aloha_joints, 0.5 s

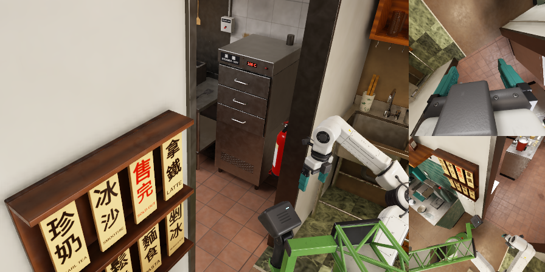R joints 57 119 -62 88 -58 114 22, 711 -15 1333, 1 3 -100, -40 91 2, 94. Torso joints 402. Camera -212 537 2175, 83 -12 -54, -14 -99 2
[1.003, 2.072, -1.078, 1.540, -1.014, 1.986, 0.380, 1.00, 0.402]

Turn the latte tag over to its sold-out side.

[0.991, 2.026, -1.052, 1.566, -0.974, 1.944, 0.392, 0.57, 0.402]
